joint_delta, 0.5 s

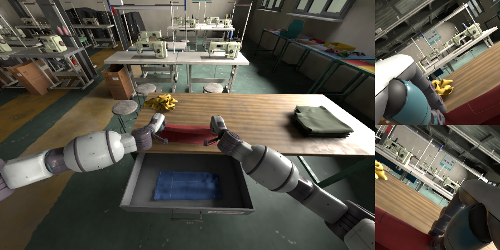R joints 45 43 -47 118 -11 -61 65, 725 -159 904, 52 1 -86, 86 0 52, 0, tips 21 45 154, 30 62 155, 4 59 154. L joints 72 53 -80 115 -10 -54 86, 746 156 906, 53 -6 -85, -84 11 -53, 0, tips 19 -49 153, 29 -63 155, 3 -60 154. Torso joints 501. Base. Head 0 45. Camera 183 0 1472, 71 0 -71, 0 -100 0

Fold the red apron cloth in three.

R569491505486585467449500t506542481i498474487m503490494 L570490499483607500445501t507464483i499525488m503511494
